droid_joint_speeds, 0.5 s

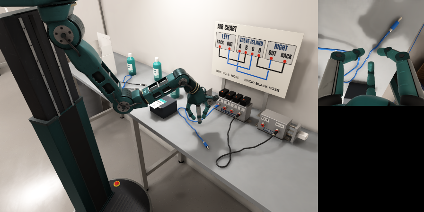R joints -31 19 95 7 -71 160, 497 247 945, 13 -5 -99, -66 -75 -5, 36, tips 0 -26 152, 23 13 152, -23 13 153. Torso joints 772. Base. Camera 670 -574 1575, -35 76 -55, 92 38 -7

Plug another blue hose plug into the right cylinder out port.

[0.31, 0.02, -0.19, -0.02, 0.07, 0.00, 0.76, 0.000, 0.000, 0.000, 0.000, 0.000, 0.000, 0.000, 0.000, 0.000, 0.000, 0.000, 0.000, 0.000]
